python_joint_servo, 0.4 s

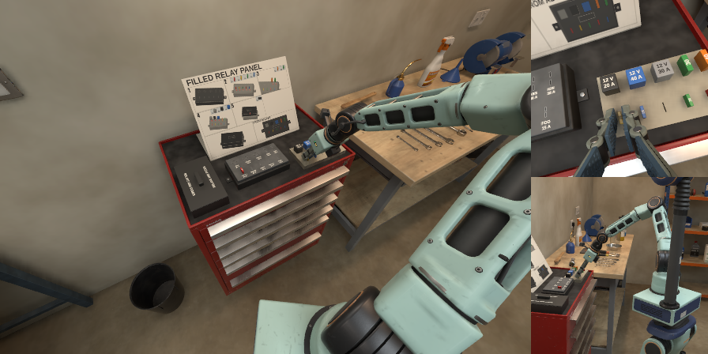R joints 48 48 59 110 122 -24 8, 607 39 43, 42 27 -87, 54 -84 0, 11. Torso joints 435. Camera -3 142 609, 65 6 -76, 9 -100 0
arm.servo_j([0.846, 0.843, 1.028, 1.923, 2.130, -0.422, 0.148])
arm.gripper.move(0.011)
torso.move(0.435)

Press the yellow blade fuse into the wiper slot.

arm.gripper.move(0.000)
